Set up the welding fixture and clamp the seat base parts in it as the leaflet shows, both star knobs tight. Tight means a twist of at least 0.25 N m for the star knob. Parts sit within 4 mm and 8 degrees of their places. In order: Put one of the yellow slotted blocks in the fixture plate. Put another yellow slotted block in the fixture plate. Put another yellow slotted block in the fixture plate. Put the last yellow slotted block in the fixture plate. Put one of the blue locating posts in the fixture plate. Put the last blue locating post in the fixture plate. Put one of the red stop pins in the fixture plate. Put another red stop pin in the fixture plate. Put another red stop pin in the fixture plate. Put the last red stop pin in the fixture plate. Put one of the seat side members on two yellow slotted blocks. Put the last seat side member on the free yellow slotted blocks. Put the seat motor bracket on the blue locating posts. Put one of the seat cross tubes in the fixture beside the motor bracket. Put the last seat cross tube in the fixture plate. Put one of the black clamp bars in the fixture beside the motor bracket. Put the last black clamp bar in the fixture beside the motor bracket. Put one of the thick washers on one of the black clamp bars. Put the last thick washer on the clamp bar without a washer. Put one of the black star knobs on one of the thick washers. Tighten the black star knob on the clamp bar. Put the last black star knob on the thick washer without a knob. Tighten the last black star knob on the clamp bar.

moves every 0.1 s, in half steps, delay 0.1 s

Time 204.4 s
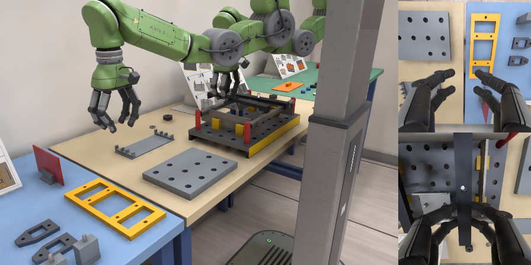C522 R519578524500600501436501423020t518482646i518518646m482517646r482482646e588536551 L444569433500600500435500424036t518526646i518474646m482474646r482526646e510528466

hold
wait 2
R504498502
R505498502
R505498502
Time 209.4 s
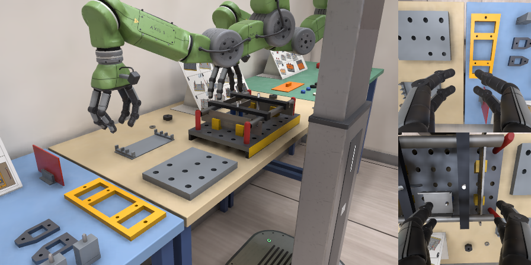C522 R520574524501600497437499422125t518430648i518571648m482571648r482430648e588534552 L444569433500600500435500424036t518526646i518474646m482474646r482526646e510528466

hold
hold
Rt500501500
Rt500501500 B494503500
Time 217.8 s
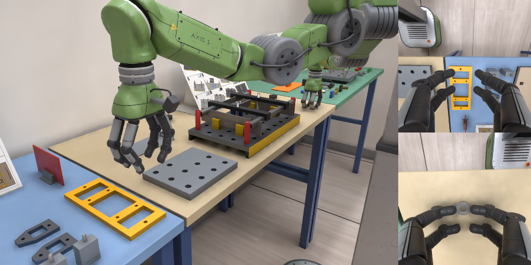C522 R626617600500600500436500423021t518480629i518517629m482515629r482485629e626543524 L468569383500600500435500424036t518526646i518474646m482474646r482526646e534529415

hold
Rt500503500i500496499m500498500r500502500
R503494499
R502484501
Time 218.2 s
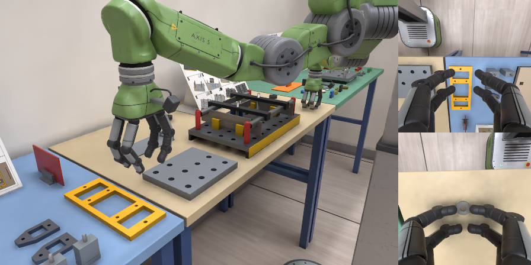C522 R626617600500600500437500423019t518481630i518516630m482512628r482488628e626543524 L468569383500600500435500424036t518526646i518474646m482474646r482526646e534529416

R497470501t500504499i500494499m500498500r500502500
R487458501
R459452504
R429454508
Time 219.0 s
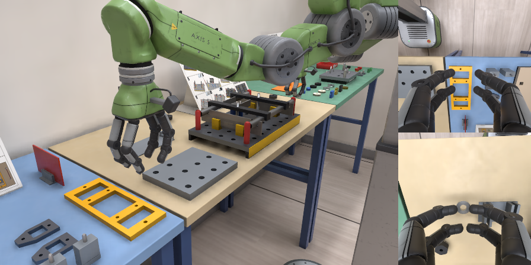C522 R603602603501600500437501423018t518481631i518515631m482511629r482489629e621539527 L468569383500600500435500424036t518526646i518474646m482474646r482526646e534529416

R401470497
R403468487t500501500i500497499
R407468474
R411466460m500501501
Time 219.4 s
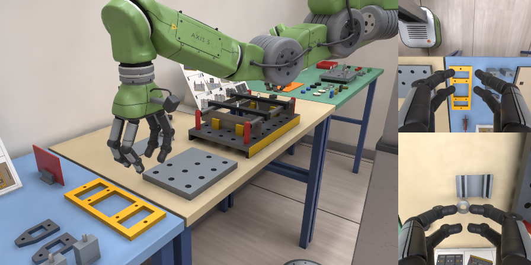C522 R581595601501600500436501423018t518481631i518515631m482512630r482488630e615537531 L468569383500600500435500424036t518526646i518474646m482474646r482526646e534529416

R419466446i500498499r500499500
R429466433
R440466423
R451468414
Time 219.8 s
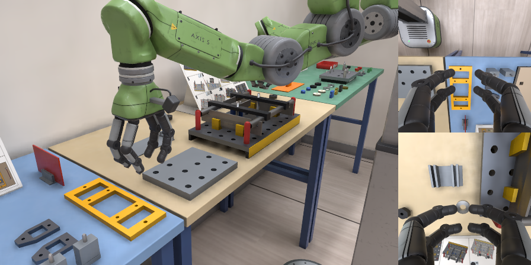C522 R563588588500600501436501423018t518481632i518515631m482513631r482487630e610535528 L468569383500600500435500424036t518526646i518474646m482474646r482526646e534529416

R463472407
R469474403
R473474403
R477474404
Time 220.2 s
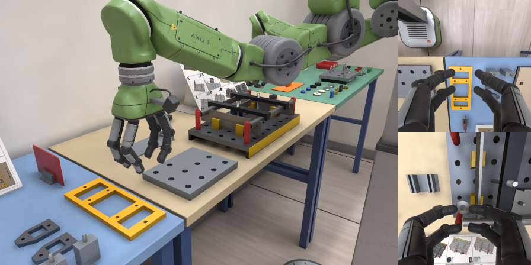C522 R554582567500600501436501423018t518481632i518515631m482513631r482487630e612535519 L468569383500600500435500424036t518526646i518474646m482474646r482526646e534529416

R479478414
R483484426
R489502451
R495518476
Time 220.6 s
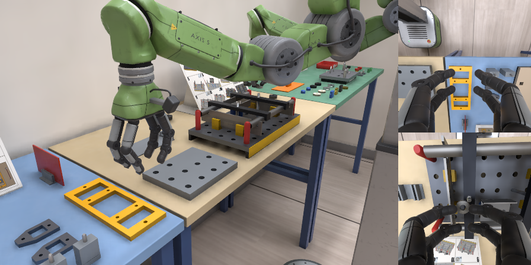C522 R550578549500600501436501423018t518481632i518515631m482513631r482487630e615534513 L468569383500600500435500424036t518526646i518474646m482474646r482526646e534529416

R501518492
R503510499
R504506500
hold
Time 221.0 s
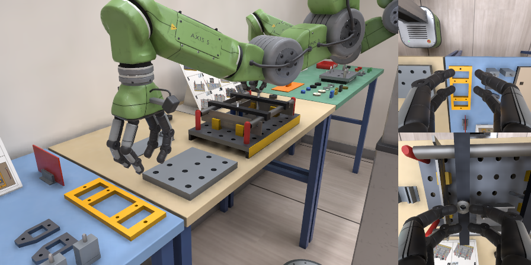C522 R549581548500600500436500423018t518481632i518515631m482513631r482487630e615536512 L467569383500600500435500424036t518526646i518474646m482474646r482526646e534529416

hold
hold
R504504502
R503510503
R504514502
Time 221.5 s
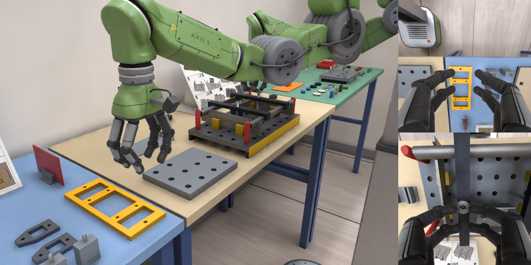C522 R549582547500600500436500423018t518481632i518515631m482513631r482487630e615537512 L468569383500600500435500424036t518526646i518474646m482474646r482526646e534529416

R503516499
R503516499
R504514500
hold
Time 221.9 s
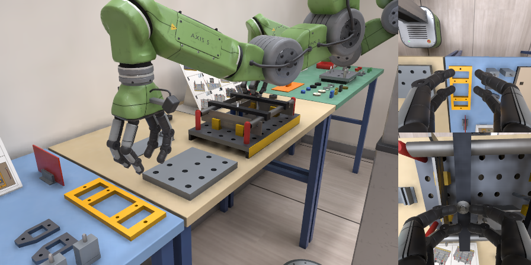C522 R549585548500600500436500423018t518481632i518515631m482513631r482487630e616538512 L468569383500600500435500424036t518526646i518474646m482474646r482526646e534529416

R504502502
hold
hold
Ri500499499
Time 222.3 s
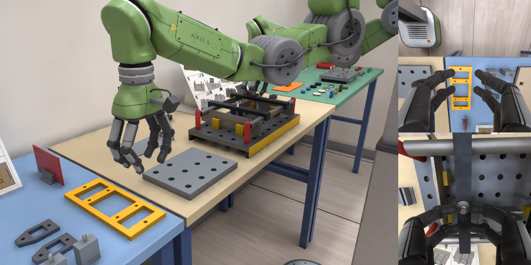C522 R549586548500600500436500423018t518481631i518515631m482513631r482487630e616539512 L468569383500600500435500424036t518526646i518474646m482474646r482526646e534529416

Rt500501500i500499500
Rt500499500i500501500
R503498499t500498500i500501500m500502500r500498500
Rt500497500i500503500m500503500r500497500
Rt500496500i500506500m500508500r500493500
Rt500493501i500509500m500511500r500489501
Rt500496500
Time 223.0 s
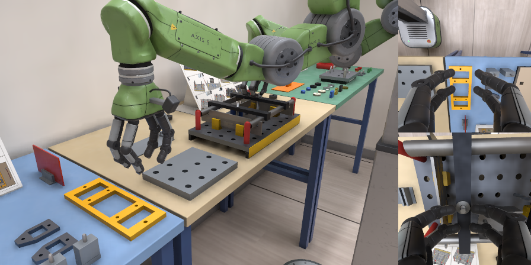C522 R549586548500600500436500423026t518477631i518519631m482518631r482483630e616539512 L468569383500600500435500424036t518526646i518474646m482474646r482526646e534529416

Ri500505499m500506500
Rt500500499
hold
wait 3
R504496502
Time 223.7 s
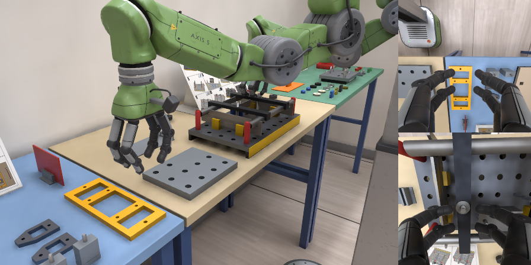C522 R549586548500600500436500423036t518474631i518526630m482525631r482475631e616539512 L468569383500600500435500424036t518526646i518474646m482474646r482526646e534529416

R504482502
R502466501
R498454499
R496452500
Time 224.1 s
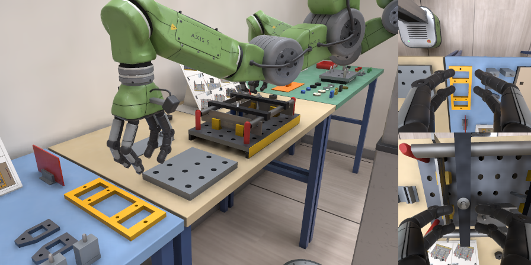C522 R549581548500600500436500423036t518474631i518526630m482525631r482475631e615537512 L468569383500600500435500424036t518526646i518474646m482474646r482526646e534529416

R491462505
R489474506
R494486504
hold
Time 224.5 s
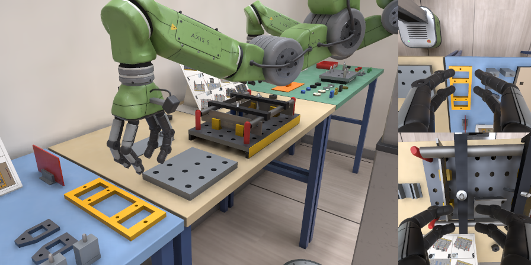C522 R547574548500600500437500423036t518474631i518526630m482525631r482475631e612533514 L468569383500600500435500424036t518526646i518474646m482474646r482526646e534529416

hold
hold
B503500500
R502500501 B510501500
B521502500
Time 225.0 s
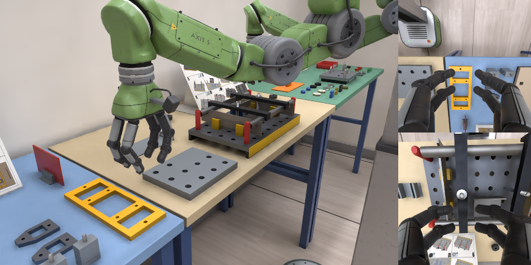C522 R546573549500600500436500423036t518474631i518526630m482525631r482475631e612532514 L468569383500600500435500424036t518526646i518474646m482474646r482526646e533529416

B532504500
B541505500
B547505500
B551505500
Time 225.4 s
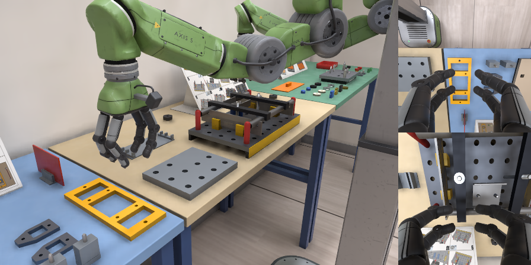C522 R536573555499600500437500423036t518474631i518526630m482525631r482475631e600533521 L457569389500600500435500424036t518526646i518474646m482474646r482526646e522529423

B552506500
B550506500
B545505500
B538504500
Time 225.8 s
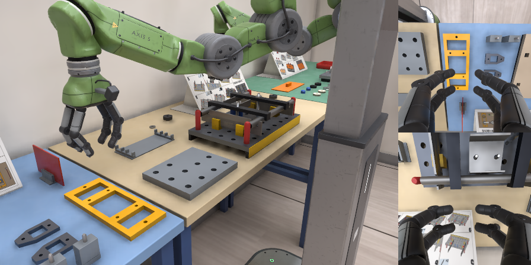C522 R516574569500600500437500423036t518474631i518526630m482525631r482475631e582532533 L437569403500600500435500424036t518526646i518474646m482474646r482526646e503529435

B530503500
B520502500
hold
hold
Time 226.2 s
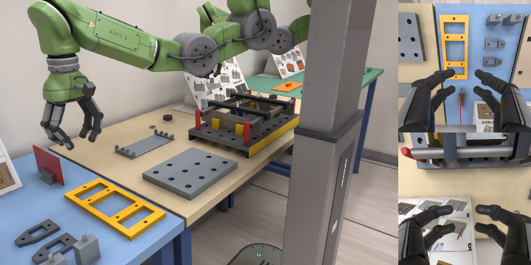C522 R504574576500600500437500423036t518474631i518526630m482525631r482475631e571532541 L425569410500600500435500424036t518526646i518474646m482474646r482526646e492529443

hold
hold
hold
hold
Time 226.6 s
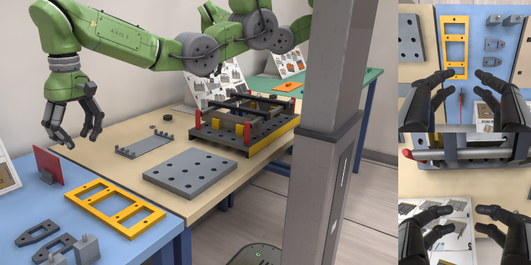C522 R506573575500600500436500423036t518474631i518526630m482525631r482475631e571532541 L427569409500600500435500424036t518526646i518474646m482474646r482526646e492529443

hold
hold
hold
hold
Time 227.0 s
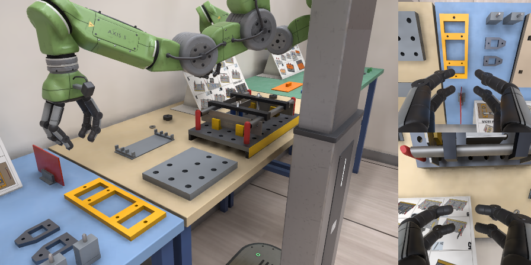C522 R504574576500600500436500423036t518474631i518526630m482525631r482475631e570532541 L425570410500600500435500424036t518526646i518474646m482474646r482526646e492529443

R489508484500502500500
R469522471500504500500
R448534459500508500500
R434542451500510500500 L499500502
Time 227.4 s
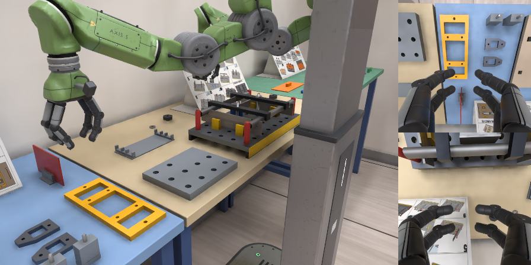C522 R502576573500600500435500424036t518474631i518526630m482525631r482475631e568534541 L426569410500600500435500424036t518526646i518474646m482474646r482526646e492529443

R426546445499510502500
R425546447501510503500
R423546452501512503500
R419546455498512504500
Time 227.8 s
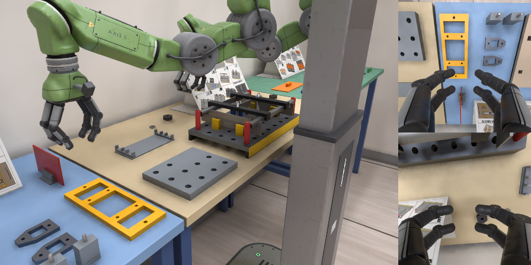C522 R485586562501600501430501429036t518474631i518526630m482525631r482475631e558539541 L426569410500600500435500424036t518526646i518474646m482474646r482526646e492529443

R417546461498510504500
R414548466500510504500
R413546470500510504500
R413546474500510504500
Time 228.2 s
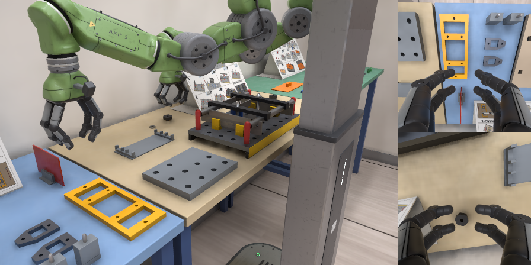C522 R467597552501600500424501435036t518474631i518526630m482525631r482475631e542540540 L426569410500600500435500424036t518526646i518474646m482474646r482526646e492529443

R419542481500510504500
R433536488498508504500
R459532493498506504500
R484530497
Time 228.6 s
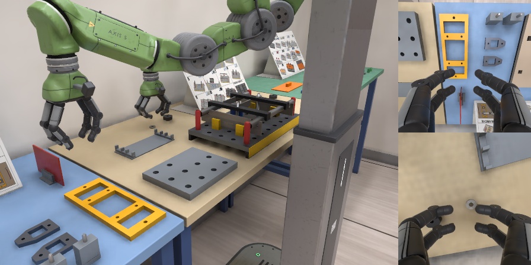C522 R449607548502600500420502441036t518474631i518526630m482525631r482475631e524532540 L426569410500600500435500424036t518526646i518474646m482474646r482526646e492529443

R498522499
R502510501500500504500
R504504502
hold
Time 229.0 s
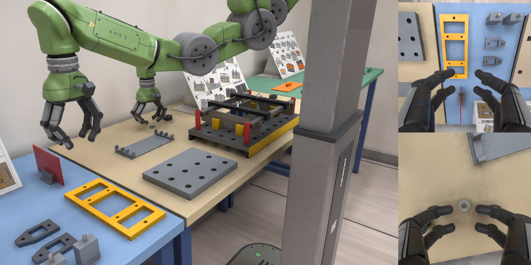C522 R446612547500600500419500442036t518474631i518526630m482525631r482475631e521530540 L426569410500600500435500424036t518526646i518474646m482474646r482526646e492529443

hold
hold
R500508504
R500516509
